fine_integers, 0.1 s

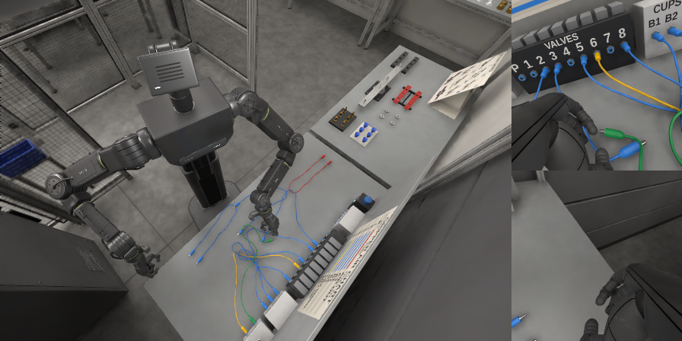R 344 -362 136, 3 52 -85, 72 -60 -34, 10, tips 14 23 90, 15 55 92, 6 36 63, -8 34 55, -18 33 50. L 454 105 46, 15 -34 -93, -87 -49 5, 10, tips 14 -24 91, 15 -56 92, 5 -36 62, -8 -33 56, -18 -33 50. Base. Camera 623 -96 1160, -38 26 -89, 53 85 2
34356,-36233,13613,-24221,-10177,-3314,1002,1444,2325,9034,1475,5544,9194,555,3630,6273,-841,3374,5546,-1822,3256,5020,45421,10460,4628,24948,-14368,4429,987,1434,-2351,9064,1453,-5569,9158,549,-3626,6230,-817,-3339,5574,-1808,-3320,5029,0,0,0

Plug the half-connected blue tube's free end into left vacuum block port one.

34352,-36211,13623,-24226,-10182,-3306,1009,1437,2400,9029,1462,5528,9214,555,3640,6204,-845,3412,5541,-1808,3261,5017,45382,9997,3267,24978,-15041,4660,1016,1471,-2280,9114,1478,-5550,9214,549,-3629,6241,-820,-3334,5568,-1743,-3350,4996,-2,-15,-5
